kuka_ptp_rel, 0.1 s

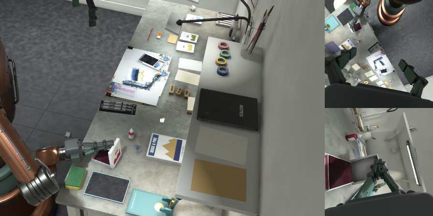R joints 16 61 -84 103 -66 -95 -139, 459 -387 114, 94 -33 9, -6 9 99, 1. L joints 115 26 -56 81 113 -111 88, 502 -95 569, 0 0 -100, 0 100 0, 138. Torso joints 435. Camera 37 -1219 1355, 44 53 -73, 83 -54 11

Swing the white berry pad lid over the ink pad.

R: PTP_REL {A1 -0.02, A2 -0.18, A3 -0.08, A4 -0.50, A5 -0.30, A6 -0.17, A7 -0.05}
R: GRIP(29.2)
